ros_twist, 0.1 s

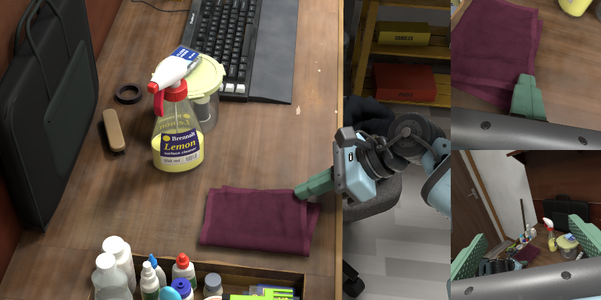R 409 -59 506, 16 98 -7, 99 -16 -2, 110. L 352 352 25, 60 48 -64, 61 -79 -2, 0. Camera -31 969 852, 47 -52 -71, -74 -67 0

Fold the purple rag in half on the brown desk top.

right_twist: {linear: {x: 0.000, y: 0.000, z: 0.000}, angular: {x: 0.00, y: 0.00, z: 0.00}}
right_gripper: {position: 0.110}
left_twist: {linear: {x: -0.006, y: 0.006, z: 0.005}, angular: {x: 0.00, y: 0.00, z: 0.00}}
left_gripper: {position: 0.000}
